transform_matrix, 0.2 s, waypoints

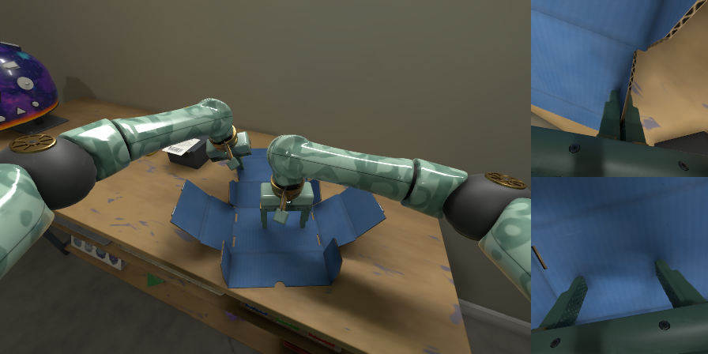R 550 -45 15, 4 0 -100, -2 100 0, 84. L 736 81 54, 36 -17 -92, -4 98 -20, 2. Base. Head 0 40. Camera 208 0 452, 77 0 -64, 0 -100 0
right matrix: -0.999 -0.024 0.040 0.550 -0.024 1.000 -0.003 -0.045 -0.040 -0.004 -0.999 0.015; gripper: 0.084
left matrix: -0.933 -0.045 0.357 0.736 -0.113 0.978 -0.174 0.081 -0.342 -0.202 -0.918 0.054; gripper: 0.002
base: 0.000 0.000 0.000
head: 0.001 0.700

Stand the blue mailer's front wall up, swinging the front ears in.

right matrix: -0.999 -0.029 0.040 0.549 -0.029 1.000 -0.009 -0.046 -0.040 -0.010 -0.999 0.006
left matrix: -0.966 -0.068 0.250 0.731 -0.116 0.977 -0.182 0.081 -0.232 -0.205 -0.951 0.055; gripper: 0.000
head: -0.002 0.700
